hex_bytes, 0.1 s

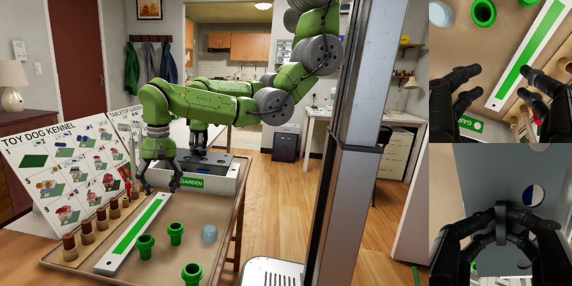R -55 332 987, 0 100 0, -22 0 -98, 8, tips 18 -11 145, 18 13 145, -18 12 145, -18 -12 145. L -143 326 637, 0 100 0, -97 0 -26, 51, tips 18 34 147, 18 -34 147, -18 -33 146, -18 34 146. Base. Camera 453, 1 29 96, 100 -3 0

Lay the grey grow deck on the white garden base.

7E98B48057FA8077E3FFF800800800800800800800800800800800800804802802800800800985800800800800800800800800800800800800800800800
